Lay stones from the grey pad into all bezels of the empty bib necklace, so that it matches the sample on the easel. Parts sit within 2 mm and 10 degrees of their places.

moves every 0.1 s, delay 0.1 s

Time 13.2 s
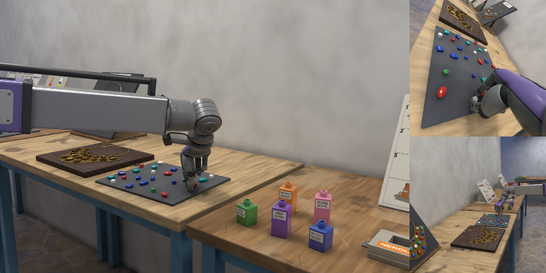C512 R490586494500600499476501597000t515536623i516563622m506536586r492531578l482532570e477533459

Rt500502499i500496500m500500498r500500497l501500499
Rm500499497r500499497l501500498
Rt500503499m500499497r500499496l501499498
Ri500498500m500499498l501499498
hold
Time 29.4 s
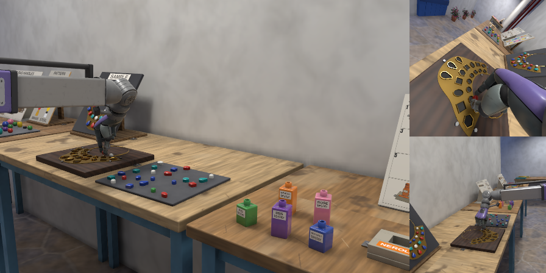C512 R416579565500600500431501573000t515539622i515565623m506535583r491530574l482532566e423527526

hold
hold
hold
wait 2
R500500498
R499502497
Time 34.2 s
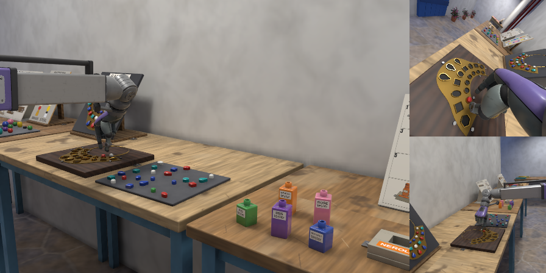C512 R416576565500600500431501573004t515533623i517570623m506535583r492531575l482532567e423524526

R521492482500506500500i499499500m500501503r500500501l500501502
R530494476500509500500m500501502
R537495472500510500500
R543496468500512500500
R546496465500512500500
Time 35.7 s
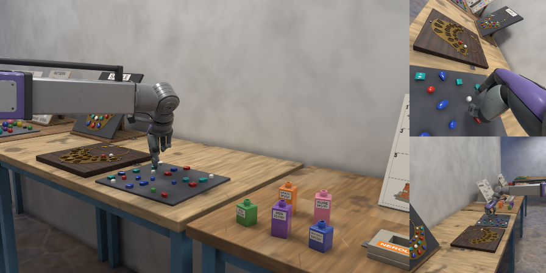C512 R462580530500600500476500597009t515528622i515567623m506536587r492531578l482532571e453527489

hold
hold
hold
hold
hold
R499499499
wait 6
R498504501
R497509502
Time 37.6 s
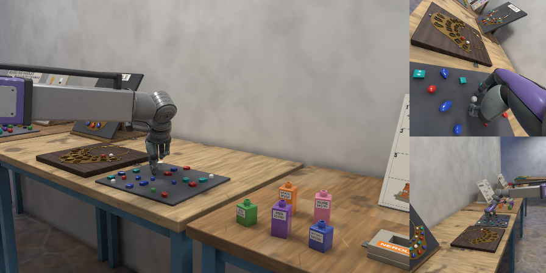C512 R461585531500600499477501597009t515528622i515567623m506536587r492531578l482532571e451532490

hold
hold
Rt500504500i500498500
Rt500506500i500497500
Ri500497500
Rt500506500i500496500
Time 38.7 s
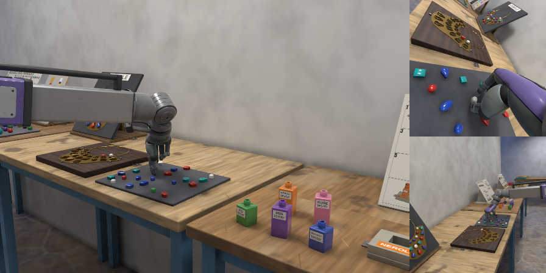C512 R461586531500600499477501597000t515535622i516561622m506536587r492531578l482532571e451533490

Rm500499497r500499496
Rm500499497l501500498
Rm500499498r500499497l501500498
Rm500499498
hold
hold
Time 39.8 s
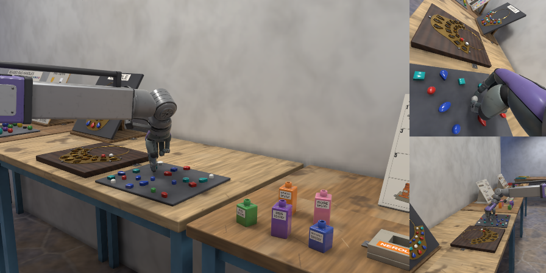C512 R461583531500600499477501597000t515536621i516563622m506535582r492530574l482532566e451530490

R482476511501502500500
R469480519501504500500
R458487526500507500500
R453493529500510500500
R450496531500511500500
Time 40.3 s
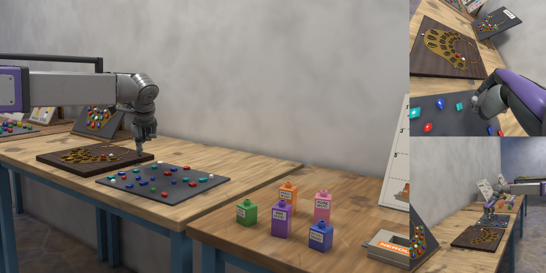C512 R447573540500600499484501599000t515536621i516563622m506535582r492530574l482532566e440522495

R450497531501511500500
R450499532501511500500
R450501531500511500500
R454502529500510500500
R459503525501510500500
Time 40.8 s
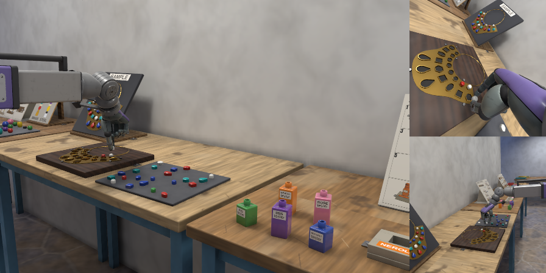C512 R422573556500600499504501600000t515536621i516563622m506535582r492530574l482532566e413521507

R466506520501511500500
R475509515501511500500
R486511509501508500500
R494512503500506500500
R498507500
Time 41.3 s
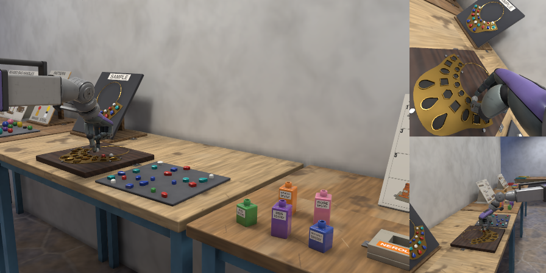C512 R409578565500600500521500598000t515536621i516563622m506535582r492530574l482532566e396525515

R500502499
hold
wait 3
R501499498
hold
hold
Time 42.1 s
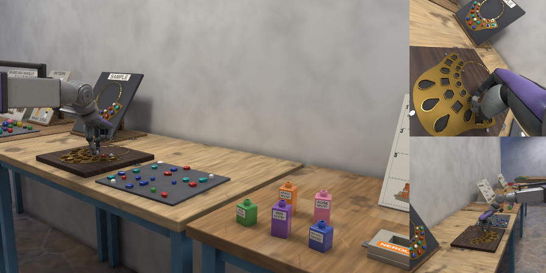C512 R409579565500600499522500597000t515536621i516563622m506535582r492530574l482532566e395527515

hold
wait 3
R499501499
R497503500
R497504500
R498503500
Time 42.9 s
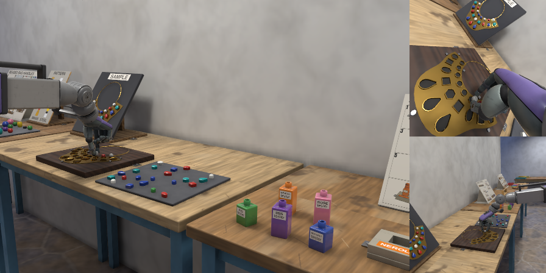C512 R408580565500600499522501597000t515536621i516563622m506535582r492530574l482532566e394527515

R500503499
R500503499
hold
R500501499
hold
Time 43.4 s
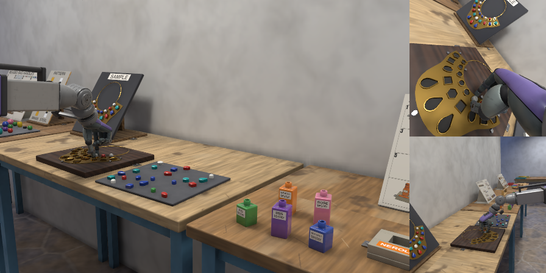C512 R408582565500600499522500597000t515536621i516563622m506535582r492530574l482532566e394529515

hold
hold
Rt500498500i500501500
hold
Rt500498500r500500499
Rt500497500
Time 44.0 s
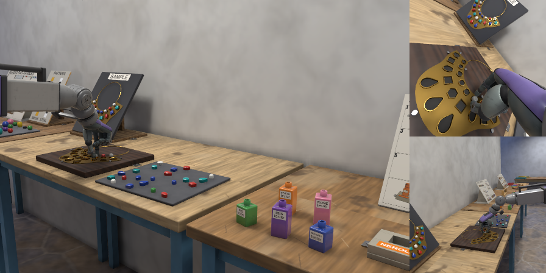C512 R408583565500600499522500597000t515535621i516564622m506535582r492530574l482532566e394529515

hold
Rt500497501
Rt499497501
hold
Rt500497501
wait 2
R500494498t500493500m500501503r499501503l500501502
R501488498
R505482495t500493500m500501503r500501503l500501502
R511480491t500499500m500501503l500500502
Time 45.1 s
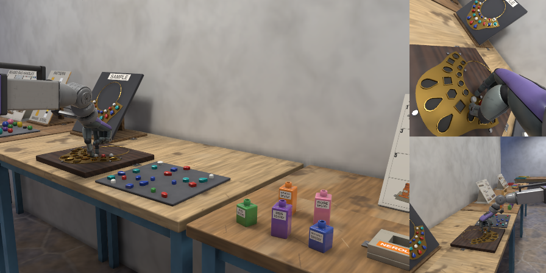C512 R408580565500600499522501597006t515528622i516564622m506535584r491531576l482532568e394527515

R519484483500501500500m500501502r500500501
R527489476500502500500l500500502
R535493470500503500500t500501500
R539496467500504500500
R542497465500504500500
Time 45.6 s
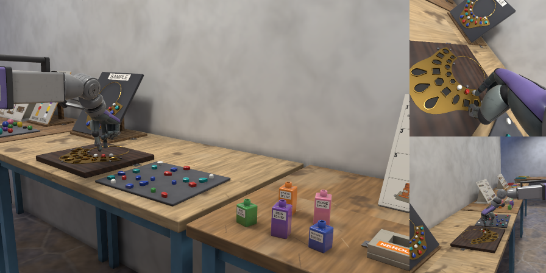C512 R419574556500600500525500597008t515527622i516564622m506536587r491531578l482532570e402522507

R542497464500504500500
R543497463500504500500
R543497463500504500500
R544498463500504500500
R543500463500504500500
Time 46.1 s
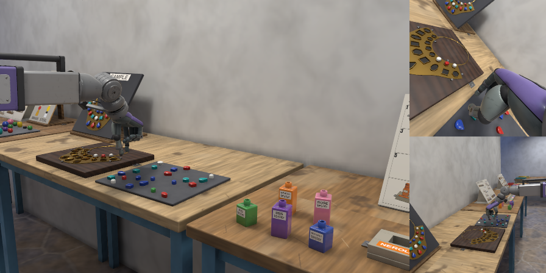C512 R441573538500600500532500595008t515528622i516564622m506536587r491531579l482532570e419521491

R543501463499505499500
R542501464499505499500
R542501464499504499500
R541502465500504500500
R538502468500504500500
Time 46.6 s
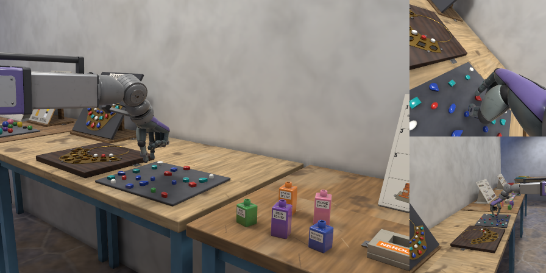C512 R462573520500600500539500592008t515528622i516564622m506536587r491531579l482532570e435522477

R532503472500504500500
R525507477499504499500
R518511484500504499500
R510513492500504499500
R503512497500503500500
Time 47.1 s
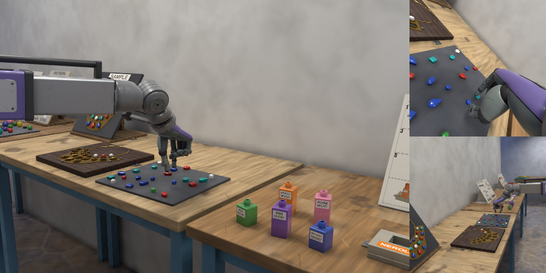C512 R478577506500600500545500589008t515528622i516564622m506536587r491531579l482532570e447524467

R499508499
hold
hold
hold
hold
R500499500
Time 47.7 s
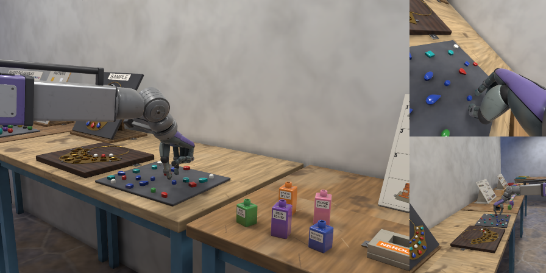C512 R478580506500600500547500588008t515528622i516564622m506536587r491531579l482532570e447528467

hold
R499499500
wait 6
R500504503
R500508505
R500511505
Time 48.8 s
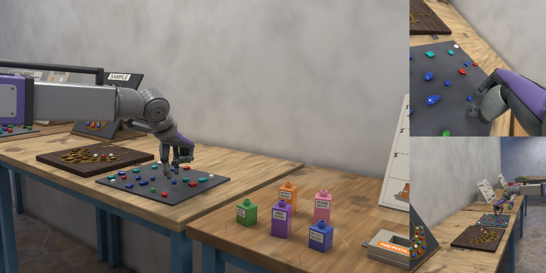C512 R478581506500600500547500588008t515528622i516564622m506536587r491531579l482532570e447528467

R500510504
R500508502
R499506500
R499503499
hold
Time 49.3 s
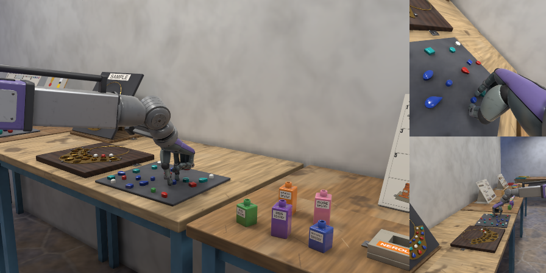C512 R478586508500600500547500588008t515528622i516564622m506536587r491531579l482532570e447532469

hold
Rt500503501i500504501
Rt500504501i500502501
Rt500505500
Rt500506500i500496500
Rt499506499i500495499
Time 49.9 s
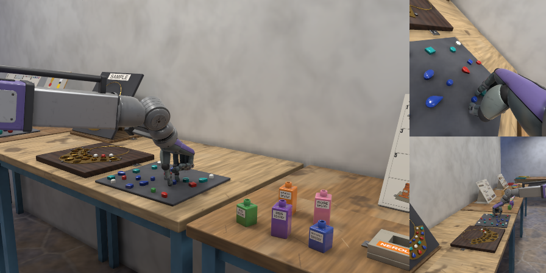C512 R478586508500600500547500588005t515531622i516566623m506536587r491531579l482532570e447532469

Rt499505499i500495499
Rt500504500
R500500500t500503500i500502500
Rt501501499i500504501m500499499r500500498l501500500
Rm500499497r500499497l501499498
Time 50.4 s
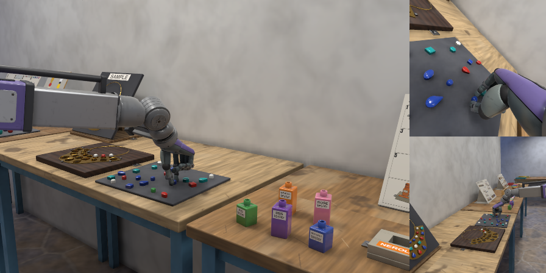C512 R478586508500600500547500588000t515536622i516563622m506536587r491531578l482532570e447532469

Ri500501500m500499496r500499496
Rt500501500i500499500l501500498
Rm500499498r500500497
hold
Rt500501500
Rt500502500i500498500m500500499
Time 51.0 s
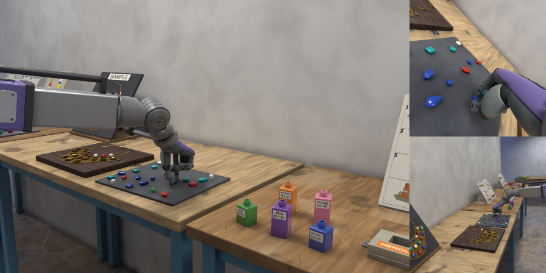C512 R478586508500600500547500588000t515537621i516565623m507535582r492531575l483532567e447533469

hold
Rt500502500
Rt500503500i500498500
hold
Rt500503499
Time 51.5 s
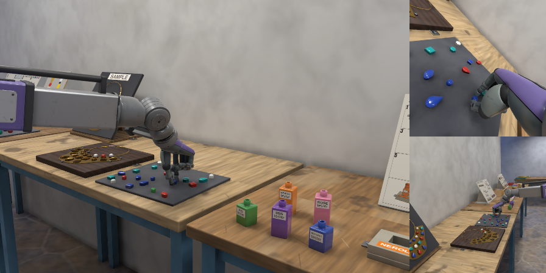C512 R478586508500600500547500588000t515537622i516564622m507535582r492531575l483532567e447532469

Rt500504499i500498500
hold
Rt500503499
R500499500
R500496500
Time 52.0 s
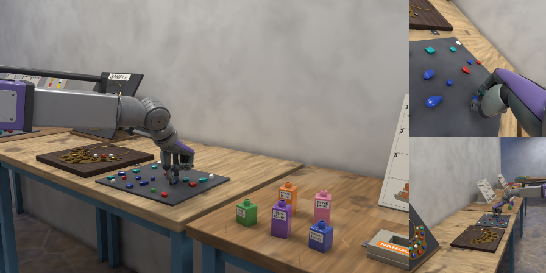C512 R478586508500600500547500588000t515538622i516563622m507535582r492531575l483532567e447532469

R500490499
R498483500
R496477502
R489476508
R478478516
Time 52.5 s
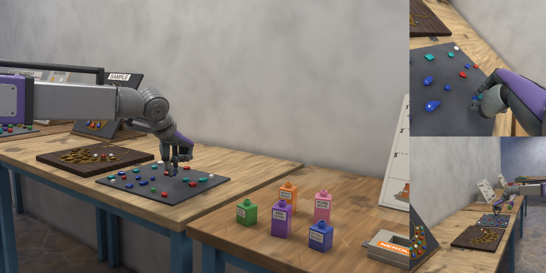C512 R478579509500600500547500588000t515538622i516563622m507535582r492531575l483532567e447528469

R467484525
R459491531500501500500
R455496533
R453497535
R454497535500501500500
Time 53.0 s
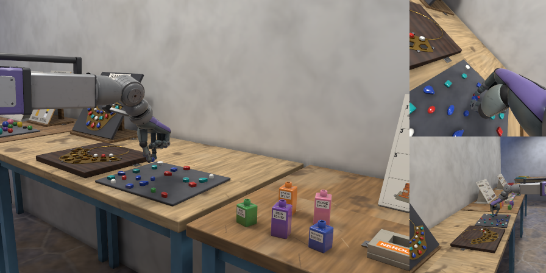C512 R459573523500600500548500588000t515538622i516563622m507535582r492531575l483532567e432522479

R454497536
R453498535
R453499535
R453500535501501501500
R454501535
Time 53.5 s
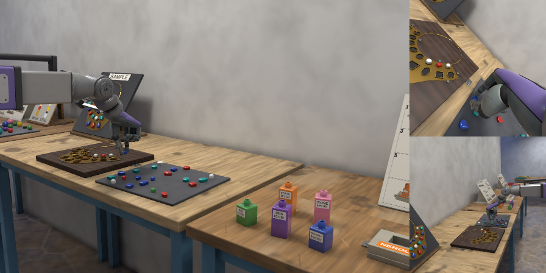C512 R435573542500600499549500587000t515538622i516563622m507535582r492531575l483532567e411521494

R454501535
R455501534500501500500
R457501532
R460502530
R466503525
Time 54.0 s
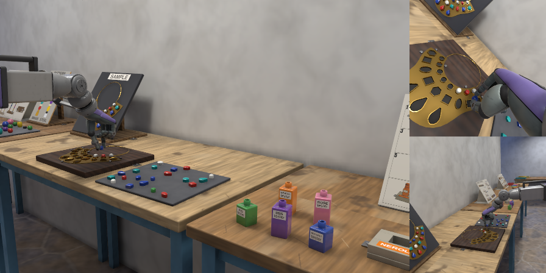C512 R413574559500600499551501586000t515538622i516563622m507535582r492531575l483532567e392522510

R473506520501501501500
R481509513
R491512506
R498510501
hold
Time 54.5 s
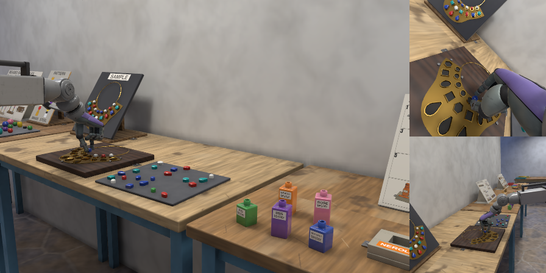C512 R402579567500600500552500586000t515538622i516563622m507535582r492531575l483532567e382525518

hold
R500499498
hold
hold
hold
R501499499
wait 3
